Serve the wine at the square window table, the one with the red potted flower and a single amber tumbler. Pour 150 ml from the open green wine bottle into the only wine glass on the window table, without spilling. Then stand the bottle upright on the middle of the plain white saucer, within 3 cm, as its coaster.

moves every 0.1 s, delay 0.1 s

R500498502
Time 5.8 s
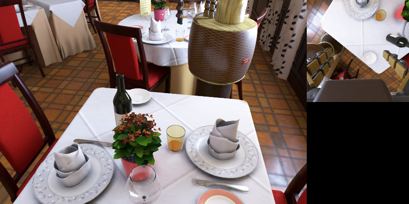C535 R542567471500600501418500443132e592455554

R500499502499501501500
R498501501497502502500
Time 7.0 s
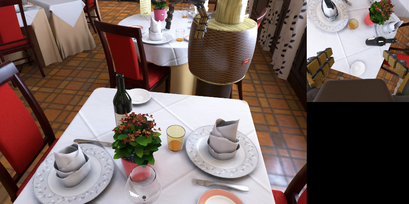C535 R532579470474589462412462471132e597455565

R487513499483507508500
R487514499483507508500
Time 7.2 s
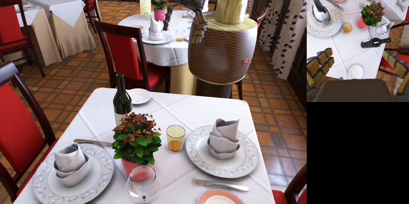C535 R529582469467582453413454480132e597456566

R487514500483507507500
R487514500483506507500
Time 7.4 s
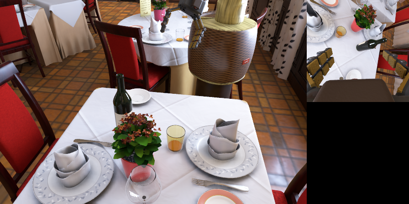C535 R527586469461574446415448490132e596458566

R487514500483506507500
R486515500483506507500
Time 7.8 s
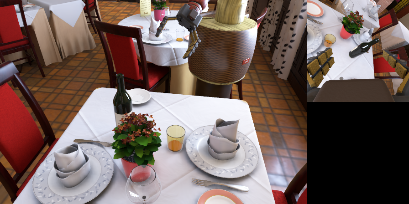C535 R521592468450556434420441511132e592465561

R484519499482506505500
R483521499482506504500
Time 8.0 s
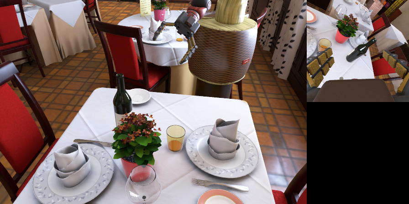C535 R518596467445546430422441522132e587471556

R480526499482506502500
R476531498482506499500
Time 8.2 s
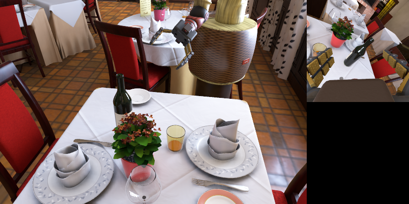C535 R514601467441536428425443533132e582478551

R472536498484505495500
R470540497487504491500
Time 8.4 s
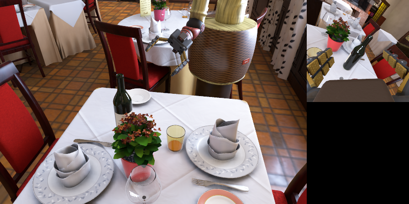C535 R509608466439528426426449543132e576488545

R468542496489502488500
R468543495489500487500
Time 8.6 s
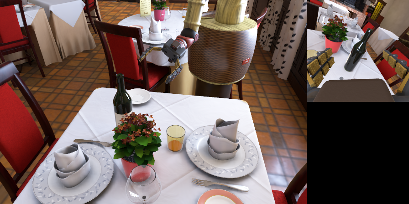C535 R502617464439526425423458549132e569497541

R468543494489500486500
R469543493489500485500
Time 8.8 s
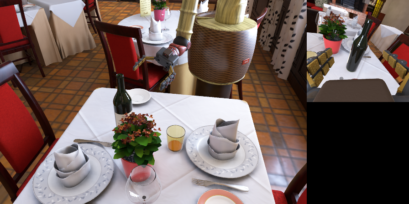C535 R495626463441525423420470552132e561506539

R471539489490500486500
R475535487491500487500
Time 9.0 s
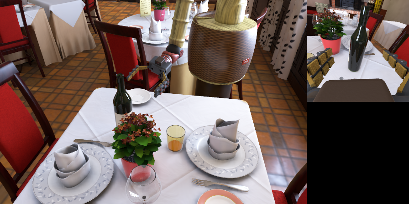C535 R489635461444525421417483554132e554515537

R482526488493500489500
R489516491496500492500
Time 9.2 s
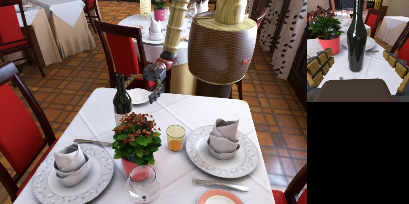C535 R484642458446525420416494555132e549524536

R495506495498501496500
R498500498
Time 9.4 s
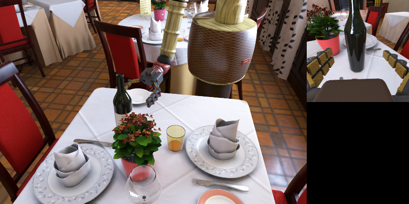C535 R482645456447525419416499555132e547528535

R501500500500500499500
hold
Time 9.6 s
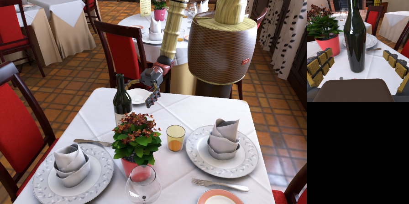C535 R482645456446525419417500555132e546529535

hold
hold
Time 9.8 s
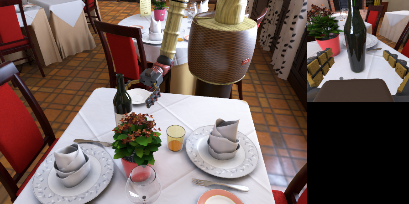C535 R482645455447526419417500555132e546529535

R500498502
R500498501500500500480
R498499498
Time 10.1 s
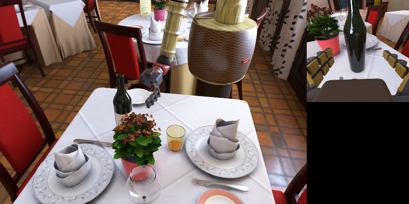C535 R482645455447526419417500555132e546529535

R495500493
R490501485
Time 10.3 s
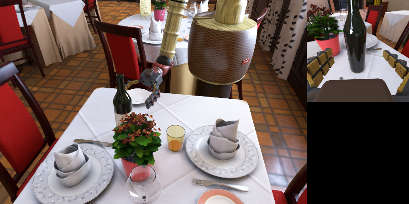C535 R481645455447526419417500555132e546529534

R486502478
R483504473
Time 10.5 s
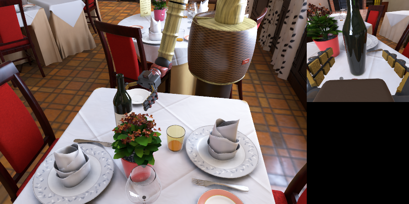C535 R479646452447526419417500555130e546531533

R482505471
R483504473
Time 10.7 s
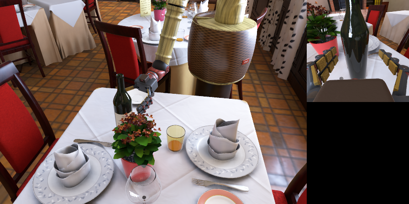C535 R475648444447526419416500555112e545534530

R486503477500500500487
R490501485
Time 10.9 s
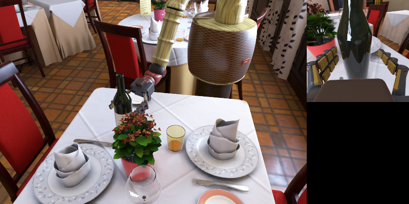C535 R471649439447526419417500555111e544537528

R494500492
hold
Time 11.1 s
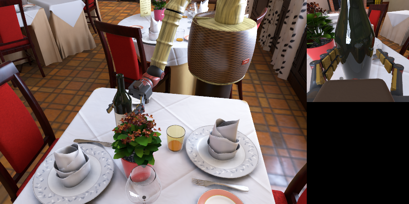C535 R469650436447526419416500555102e544540526

R500498500
hold
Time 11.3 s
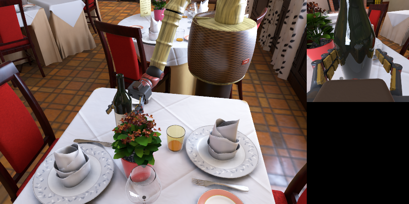C535 R469650435447526419416500555099e543540526

R500498501500500500460
R500498502500500500460
R500498502500500500460
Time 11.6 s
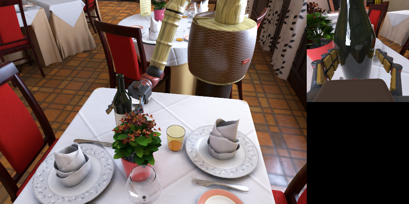C535 R469650435447526419416500555099e543540526

hold
hold
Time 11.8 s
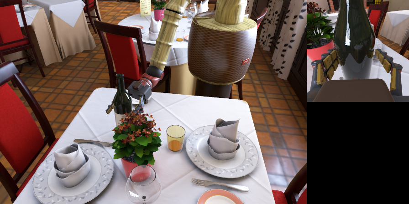C535 R469650435447526419416500555098e543540526

R500498501500500500460
R500498501500500500460
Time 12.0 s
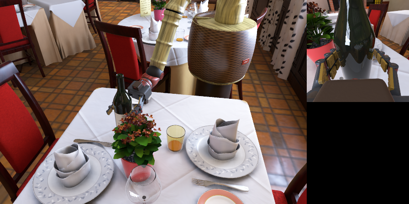C535 R469650435447526419416500555086e543540526

R501498501500500500460
R500499502500500500460
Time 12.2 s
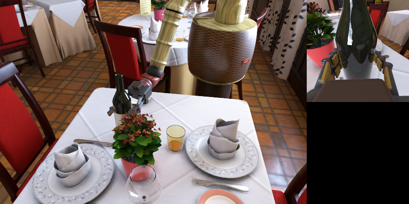C535 R469650435447526419416500555072e543540526

R499499502500500500490
R499499502500500500490
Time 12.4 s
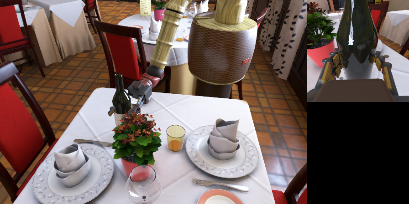C535 R469650435447526419416500555072e544540526

R499499502500500500490
R499498502
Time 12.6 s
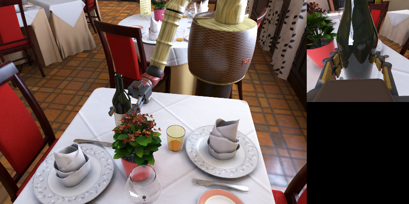C535 R469650435447526419416500555070e543540526

R500494502
R502487502500499501500
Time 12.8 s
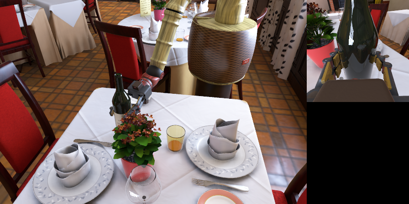C535 R469650435447526419416500555070e543540526

R507474501500498500500
R513462500499497500500
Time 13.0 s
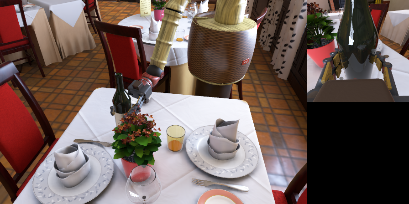C535 R469649435448526419416500554069e544539526

R519457499499497499500
R522463498499496499500
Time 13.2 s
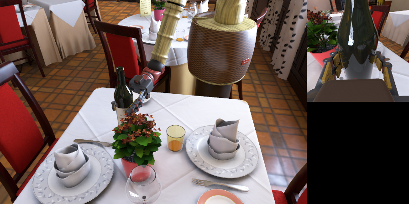C535 R471643435449526418415500553069e545533527

R516472496498497499500
R510483497
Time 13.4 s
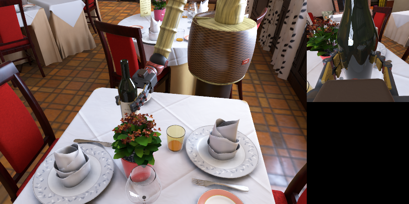C535 R477635435452527416414502550069e548526528

R504490498499499500500
hold
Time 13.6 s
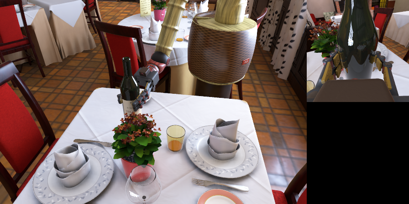C535 R479633434452526416413503550069e549524528

hold
hold
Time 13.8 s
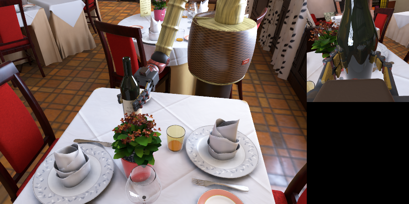C535 R479633434453526416413503549069e549523528

hold
hold
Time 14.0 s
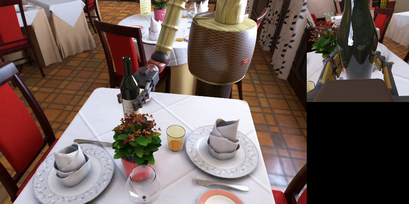C535 R479633434453526416413503549069e549523528

R501495502
R501493502
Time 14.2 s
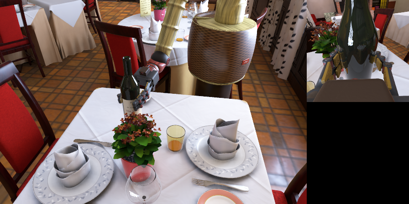C535 R479633434453526416413503549069e549523528

Re493496496
hold
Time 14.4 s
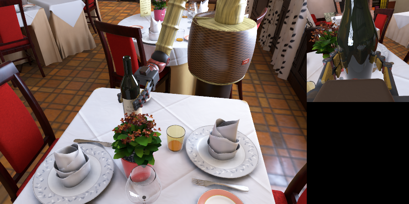C535 R479632434453526416413503549069e549522529

Re494501495
hold
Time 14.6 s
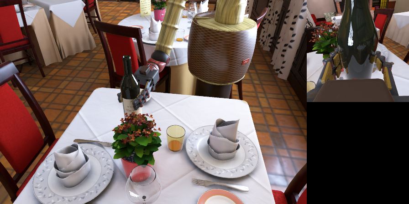C535 R479632434453526416413503549069e549522528

R501495502
R505493501501499499500
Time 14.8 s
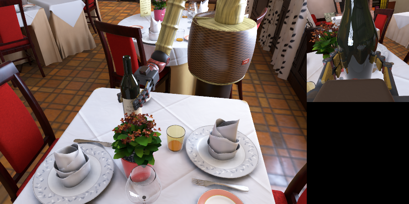C535 R479632434453525416413503549069e548522528

R509489499501498500500
R518482495500497500500
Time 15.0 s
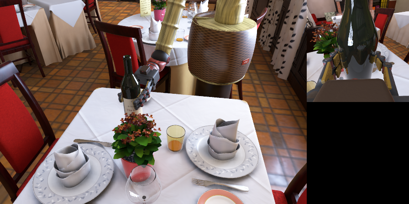C535 R480631434454526415413503549069e549521528

R527477492500496499500
R535470488499494498500
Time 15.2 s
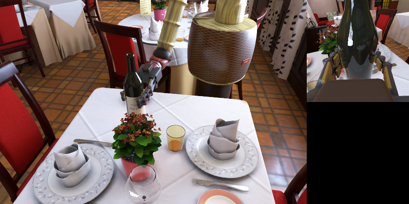C535 R484628432456526414412503547069e550518528

R541466484499493498500
R543466480498492496500
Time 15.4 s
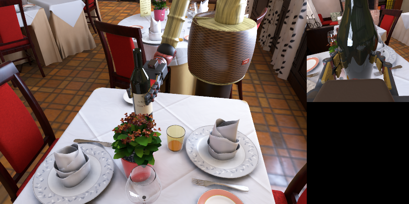C535 R490624430459526413410504544069e554513528

R543467475497492493500
R540470470496493490500
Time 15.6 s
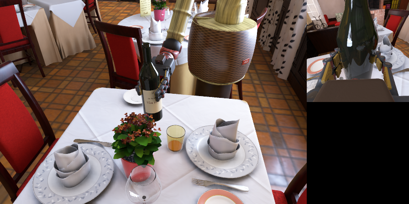C535 R501616425465526410408508538069e558507527

R539474465496493488500
R535479459496494485500
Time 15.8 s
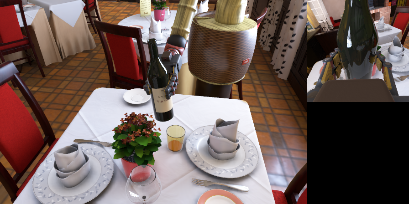C535 R509611418472526408407516533069e562503526

R531484456496495483500
R526488454496496482500
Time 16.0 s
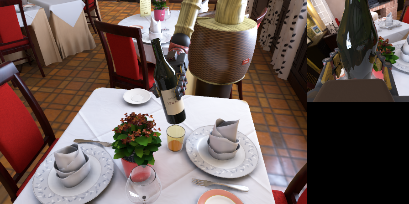C535 R514608411477526406408525530069e565502524

R522492454497497481500
R519496454497498481500
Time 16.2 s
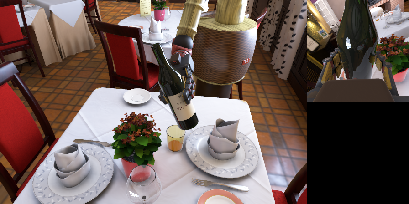C535 R521606398484526405412540526069e566503519

R516500455498499480500
R515504454498499480500
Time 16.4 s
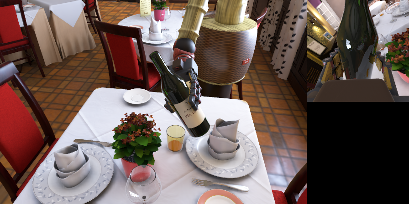C535 R525607388489526404418553524069e567506514

R513507453498500480500
R513512453499500480500
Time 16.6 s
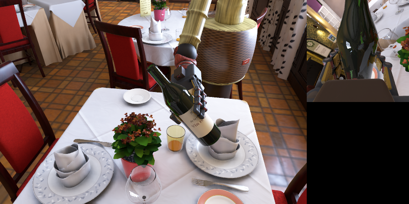C535 R528609378493526404427564522069e567511509

R513515453499500480500
R512519454500501481500
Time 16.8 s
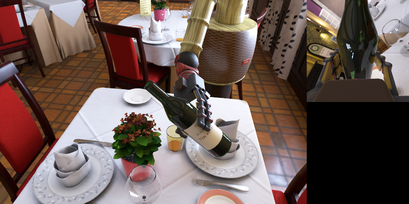C535 R530611370496526404434572522069e567518503

R512522456500501481500
R513525459500501482500
